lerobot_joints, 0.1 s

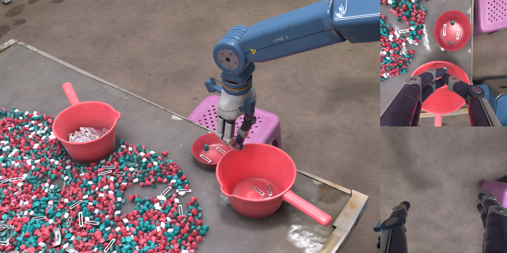R joints 115 0 62 0 -53 -90, 658 -225 23, 0 0 -100, 0 100 0, 126, tips 0 -75 146, 12 74 147, -12 74 147. L joints 141 36 77 -31 -59 72, 562 470 131, 2 0 -100, -16 -99 0, 0, tips 0 5 144, 12 -4 146, -12 -4 146. Torso joints 209. Camera 89 1127 891, 51 -55 -66, -78 -62 -8
{"right_j1.pos": 115.4, "right_j2.pos": 0.0, "right_j3.pos": 61.7, "right_j4.pos": 0.0, "right_j5.pos": -52.9, "right_j6.pos": -90.0, "right_grip.pos": 100, "right_thumb_x.pos": 0.0, "right_thumb_y.pos": -74.9, "right_thumb_z.pos": 145.6, "right_index_x.pos": 11.5, "right_index_y.pos": 73.6, "right_index_z.pos": 146.7, "right_middle_x.pos": -11.5, "right_middle_y.pos": 73.6, "right_middle_z.pos": 146.7, "left_j1.pos": 140.8, "left_j2.pos": 35.6, "left_j3.pos": 77.5, "left_j4.pos": -30.5, "left_j5.pos": -59.2, "left_j6.pos": 72.5, "left_grip.pos": 0, "left_thumb_x.pos": 0.0, "left_thumb_y.pos": 5.2, "left_thumb_z.pos": 144.1, "left_index_x.pos": 11.5, "left_index_y.pos": -4.0, "left_index_z.pos": 145.6, "left_middle_x.pos": -11.5, "left_middle_y.pos": -4.0, "left_middle_z.pos": 145.5, "t1.pos": 209.4}

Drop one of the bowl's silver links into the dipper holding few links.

{"right_j1.pos": 115.4, "right_j2.pos": 0.0, "right_j3.pos": 61.7, "right_j4.pos": 0.0, "right_j5.pos": -52.8, "right_j6.pos": -90.0, "right_grip.pos": 100, "right_thumb_x.pos": 0.0, "right_thumb_y.pos": -74.9, "right_thumb_z.pos": 145.6, "right_index_x.pos": 11.5, "right_index_y.pos": 73.6, "right_index_z.pos": 146.8, "right_middle_x.pos": -11.5, "right_middle_y.pos": 73.6, "right_middle_z.pos": 146.8, "left_j1.pos": 145.3, "left_j2.pos": 43.3, "left_j3.pos": 85.8, "left_j4.pos": -41.3, "left_j5.pos": -56.9, "left_j6.pos": 77.8, "left_grip.pos": 0, "left_thumb_x.pos": 0.0, "left_thumb_y.pos": -18.9, "left_thumb_z.pos": 129.0, "left_index_x.pos": 11.5, "left_index_y.pos": 15.7, "left_index_z.pos": 134.6, "left_middle_x.pos": -11.5, "left_middle_y.pos": 15.6, "left_middle_z.pos": 134.5, "t1.pos": 209.3}
